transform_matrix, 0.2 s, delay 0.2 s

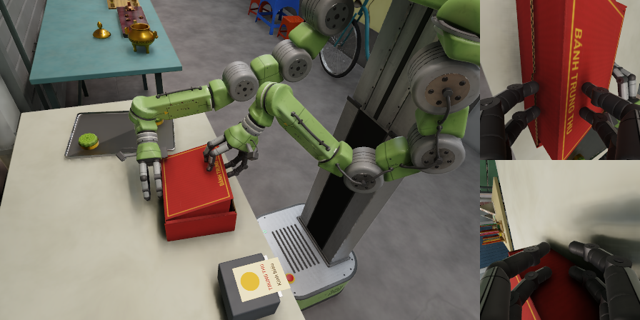R 642 -46 43, 11 81 -58, -8 -57 -82, 23, tips 18 -19 147, 18 19 147, -18 19 147, -18 -19 147. L 452 -26 119, 52 -7 -85, 84 -11 52, 52, tips 19 34 146, 18 -34 146, -18 -34 147, -18 35 147. Base. Camera 674 520 722, -33 -64 -69, -92 38 9
right matrix: 0.991 -0.083 0.109 0.642 -0.137 -0.572 0.809 -0.046 -0.005 -0.816 -0.578 0.043; gripper: 0.023; thumb: 0.018 -0.019 0.147; index: 0.018 0.019 0.147; middle: -0.018 0.019 0.147; ring: -0.018 -0.019 0.147
left matrix: 0.134 0.844 0.520 0.452 0.991 -0.114 -0.069 -0.026 0.001 0.524 -0.852 0.119; gripper: 0.052; thumb: 0.019 0.034 0.146; index: 0.018 -0.034 0.146; middle: -0.018 -0.034 0.147; ring: -0.018 0.035 0.147
base: 0.000 0.000 0.000

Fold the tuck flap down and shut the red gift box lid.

right matrix: 0.990 -0.085 0.115 0.642 -0.143 -0.572 0.808 -0.045 -0.003 -0.816 -0.578 0.043; thumb: 0.018 -0.020 0.147; index: 0.018 0.019 0.146; ring: -0.018 -0.020 0.147
left matrix: 0.134 0.949 0.284 0.441 0.991 -0.129 -0.037 -0.025 0.002 0.286 -0.958 0.100; gripper: 0.053; thumb: 0.019 0.035 0.146; index: 0.018 -0.034 0.147; middle: -0.018 -0.035 0.147
